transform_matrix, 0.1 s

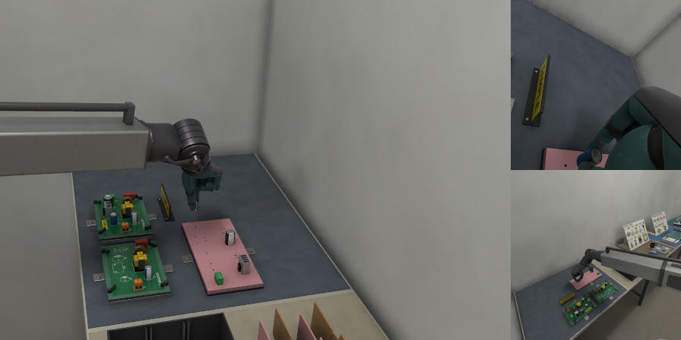R 816 299 85, 0 0 -100, 47 88 0, 0, tips 15 37 122, 16 62 122, 7 32 71, -8 28 65, -17 31 57. Base. Camera 565 -830 758, 29 84 -45, 95 -29 8
matrix: -0.884 0.468 -0.002 0.816 0.468 0.884 -0.003 0.299 0.001 -0.003 -1.000 0.085; gripper: 0.000; thumb: 0.015 0.037 0.122; index: 0.016 0.062 0.122; middle: 0.007 0.032 0.071; ring: -0.008 0.028 0.065; little: -0.017 0.031 0.057
base: 0.000 0.000 0.000

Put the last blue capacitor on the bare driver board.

matrix: -0.703 0.712 0.002 0.798 0.712 0.703 0.001 0.283 0.000 0.002 -1.000 0.088; thumb: 0.017 0.050 0.117; index: 0.018 0.048 0.118; ring: -0.008 0.029 0.064; little: -0.016 0.031 0.058
